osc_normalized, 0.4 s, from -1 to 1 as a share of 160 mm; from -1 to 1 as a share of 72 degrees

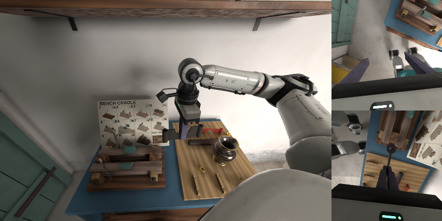R 368 -276 252, 0 0 -100, 92 -39 0, 5. L 300 230 348, 0 0 -100, 0 -100 0, 128. Base. Head -33 35. Camera 144 -48 598, 68 -45 -58, -54 -84 0

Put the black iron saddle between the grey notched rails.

[0.317, 0.525, 0.046, -0.001, -0.003, 0.355, 1.00, 0.000, 0.000, 0.000, 0.000, 0.000, 0.000, -1.00, 0.000, 0.000, 0.000, 0.000, 0.000]
